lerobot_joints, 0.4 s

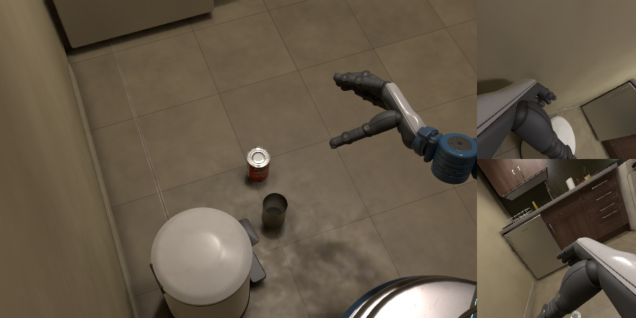R joints -39 30 -5 137 131 50 -35, 501 -373 607, 88 24 -40, 31 -95 11, 136, tips 21 -15 175, 30 148 177, 6 149 178, -18 150 173, -40 147 146. L joints -22 18 13 132 54 -53 60, 549 232 637, 34 -88 -32, -86 -43 27, 136, tips 21 15 175, 30 -148 177, 6 -149 178, -18 -150 173, -40 -147 146. Torso joints 131. Camera 395 388 1734, 20 -43 -88, -90 -43 0
{"right_j1.pos": -39.5, "right_j2.pos": 30.3, "right_j3.pos": -4.5, "right_j4.pos": 136.7, "right_j5.pos": 130.9, "right_j6.pos": 49.6, "right_j7.pos": -34.9, "right_grip.pos": 100, "right_thumb_x.pos": 21.2, "right_thumb_y.pos": -15.5, "right_thumb_z.pos": 175.3, "right_index_x.pos": 29.9, "right_index_y.pos": 148.4, "right_index_z.pos": 177.0, "right_middle_x.pos": 5.6, "right_middle_y.pos": 149.1, "right_middle_z.pos": 178.0, "right_ring_x.pos": -17.8, "right_ring_y.pos": 149.7, "right_ring_z.pos": 172.7, "right_little_x.pos": -39.9, "right_little_y.pos": 147.0, "right_little_z.pos": 145.9, "left_j1.pos": -22.0, "left_j2.pos": 18.4, "left_j3.pos": 12.8, "left_j4.pos": 131.7, "left_j5.pos": 53.8, "left_j6.pos": -52.9, "left_j7.pos": 59.9, "left_grip.pos": 100, "left_thumb_x.pos": 21.3, "left_thumb_y.pos": 15.4, "left_thumb_z.pos": 175.3, "left_index_x.pos": 29.9, "left_index_y.pos": -148.4, "left_index_z.pos": 177.0, "left_middle_x.pos": 5.6, "left_middle_y.pos": -149.0, "left_middle_z.pos": 177.9, "left_ring_x.pos": -17.8, "left_ring_y.pos": -149.9, "left_ring_z.pos": 172.6, "left_little_x.pos": -39.9, "left_little_y.pos": -147.0, "left_little_z.pos": 145.9, "t1.pos": 131.0}

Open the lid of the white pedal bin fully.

{"right_j1.pos": -39.5, "right_j2.pos": 30.8, "right_j3.pos": -4.4, "right_j4.pos": 137.6, "right_j5.pos": 131.6, "right_j6.pos": 50.3, "right_j7.pos": -35.5, "right_grip.pos": 100, "right_thumb_x.pos": 21.2, "right_thumb_y.pos": -15.5, "right_thumb_z.pos": 175.3, "right_index_x.pos": 29.9, "right_index_y.pos": 148.4, "right_index_z.pos": 177.0, "right_middle_x.pos": 5.6, "right_middle_y.pos": 149.1, "right_middle_z.pos": 178.0, "right_ring_x.pos": -17.8, "right_ring_y.pos": 149.7, "right_ring_z.pos": 172.7, "right_little_x.pos": -39.9, "right_little_y.pos": 147.0, "right_little_z.pos": 145.9, "left_j1.pos": -21.8, "left_j2.pos": 18.4, "left_j3.pos": 13.2, "left_j4.pos": 132.3, "left_j5.pos": 53.7, "left_j6.pos": -53.6, "left_j7.pos": 60.5, "left_grip.pos": 100, "left_thumb_x.pos": 21.3, "left_thumb_y.pos": 15.4, "left_thumb_z.pos": 175.3, "left_index_x.pos": 29.9, "left_index_y.pos": -148.4, "left_index_z.pos": 177.0, "left_middle_x.pos": 5.6, "left_middle_y.pos": -149.0, "left_middle_z.pos": 177.9, "left_ring_x.pos": -17.8, "left_ring_y.pos": -149.9, "left_ring_z.pos": 172.6, "left_little_x.pos": -39.9, "left_little_y.pos": -147.0, "left_little_z.pos": 145.9, "t1.pos": 112.6}
